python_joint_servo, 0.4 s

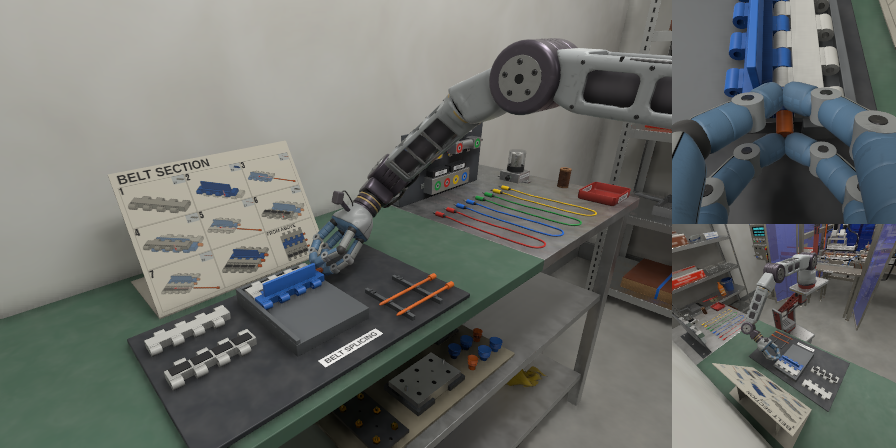R joints 79 78 54 61 66 -36, 492 -680 59, 79 14 -60, 17 -99 0, 0, tips 18 -6 146, 18 6 146, -18 7 146, -18 -6 146. Torso joints 584. Base. Camera 841 39 490, -44 -81 -39, -87 49 -3
arm.servo_j([1.386, 1.365, 0.945, 1.073, 1.152, -0.623])
arm.gripper.move(0.000)
arm.move_thumb(0.018, -0.006, 0.146)
arm.move_index(0.018, 0.006, 0.146)
arm.move_middle(-0.018, 0.007, 0.146)
arm.move_ring(-0.018, -0.006, 0.146)
torso.move(0.584)
base.move(0.000, 0.000, 0.000)

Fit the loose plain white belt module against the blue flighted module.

arm.servo_j([1.406, 1.301, 0.995, 1.059, 1.173, -0.619])
arm.gripper.move(0.102)
arm.move_thumb(0.018, -0.069, 0.148)
arm.move_index(0.018, 0.069, 0.148)
arm.move_middle(-0.018, 0.069, 0.148)
arm.move_ring(-0.018, -0.068, 0.148)
